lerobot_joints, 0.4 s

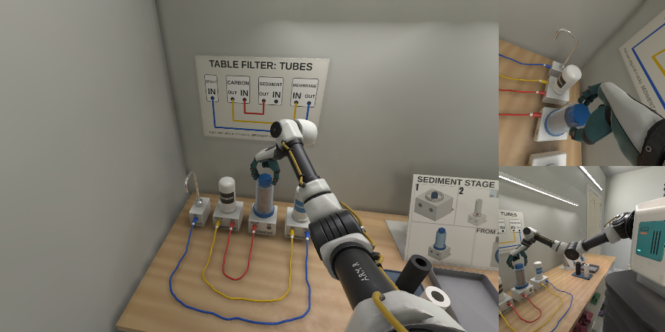R joints 47 38 67 49 -87 -32, 574 -489 236, -1 0 -100, 93 36 -1, 54, tips 16 11 124, 24 80 125, 6 80 125, -10 41 59, -22 40 53. Torso joints 422. Base. Head -36 33. Camera 68 -58 725, 68 -49 -55, -58 -81 0
{"j1.pos": 46.9, "j2.pos": 38.3, "j3.pos": 67.2, "j4.pos": 49.4, "j5.pos": -87.0, "j6.pos": -32.4, "grip.pos": 56, "thumb_x.pos": 15.6, "thumb_y.pos": 11.3, "thumb_z.pos": 123.9, "index_x.pos": 23.9, "index_y.pos": 80.4, "index_z.pos": 125.5, "middle_x.pos": 5.8, "middle_y.pos": 80.3, "middle_z.pos": 125.4, "ring_x.pos": -9.6, "ring_y.pos": 41.1, "ring_z.pos": 59.2, "little_x.pos": -21.8, "little_y.pos": 40.5, "little_z.pos": 53.3, "t1.pos": 422.1, "forward.pos": 0.0, "left.pos": 0.0, "turn_left.pos": 0.0, "pan.pos": -35.6, "tilt.pos": 33.0}

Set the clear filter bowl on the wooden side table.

{"j1.pos": 39.5, "j2.pos": 30.5, "j3.pos": 79.9, "j4.pos": 15.0, "j5.pos": -85.6, "j6.pos": 17.0, "grip.pos": 54, "thumb_x.pos": 15.2, "thumb_y.pos": 12.7, "thumb_z.pos": 124.3, "index_x.pos": 23.9, "index_y.pos": 79.9, "index_z.pos": 125.4, "middle_x.pos": 6.2, "middle_y.pos": 79.8, "middle_z.pos": 125.3, "ring_x.pos": -9.6, "ring_y.pos": 40.6, "ring_z.pos": 65.7, "little_x.pos": -21.4, "little_y.pos": 39.8, "little_z.pos": 58.2, "t1.pos": 422.2, "forward.pos": 0.0, "left.pos": -0.1, "turn_left.pos": 0.0, "pan.pos": -35.6, "tilt.pos": 32.9}
